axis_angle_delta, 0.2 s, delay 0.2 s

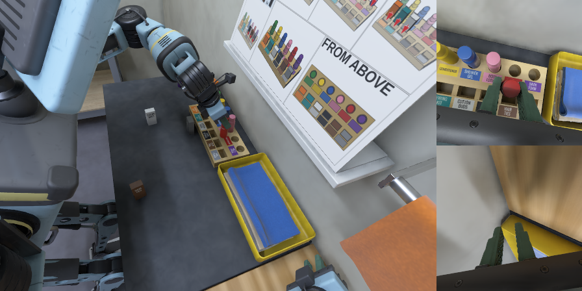R 656 -385 865, 62 49 -61, -71 0 -71, 20. L 604 78 915, 49 -1 -87, 0 -100 1, 26. Base. Camera 348 -407 1440, 29 58 -77, 93 -35 9

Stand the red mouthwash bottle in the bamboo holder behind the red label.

right position: 0.0 0.0 0.0
left position: 0.6 -1.5 -0.1; rotation: 0.24 -0.97 0.07 0.5; gripper: 2.1
base: 0.0 0.0 0.0
